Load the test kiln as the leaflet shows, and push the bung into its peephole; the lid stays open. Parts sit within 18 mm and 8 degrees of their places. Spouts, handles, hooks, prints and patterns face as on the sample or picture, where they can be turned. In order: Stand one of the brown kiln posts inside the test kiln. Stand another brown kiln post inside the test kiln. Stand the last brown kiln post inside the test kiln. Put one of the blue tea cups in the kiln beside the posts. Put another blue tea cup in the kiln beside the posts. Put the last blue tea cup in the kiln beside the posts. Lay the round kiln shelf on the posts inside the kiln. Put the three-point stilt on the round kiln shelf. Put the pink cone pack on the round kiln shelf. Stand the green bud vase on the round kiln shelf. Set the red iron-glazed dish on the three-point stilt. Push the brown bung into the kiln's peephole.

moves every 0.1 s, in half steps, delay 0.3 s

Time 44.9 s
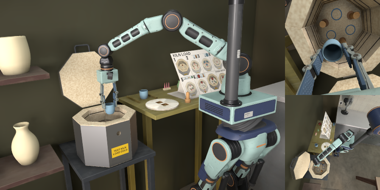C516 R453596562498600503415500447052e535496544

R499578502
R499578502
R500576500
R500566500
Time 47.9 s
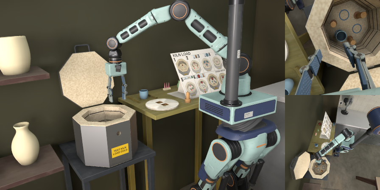C516 R467587566498600502413499451062e546483545

R602496531495508496500
R602500531495508496500
R604500532495508496500
R602500531495508496500
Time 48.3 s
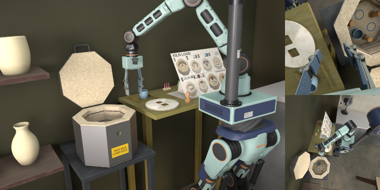C516 R489582573499600498410498456062e562471548

R602500534494510498500
R602500534494510498500
R602500537494510495500
R601500538494508495500
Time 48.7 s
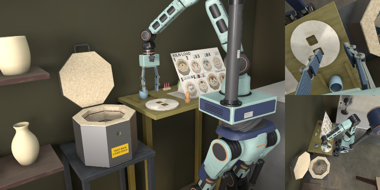C516 R512582580500600494408498461062e576464550

R600500537495508496500
R603500540495510496500
R601500541495510496516
R599500541495508496500
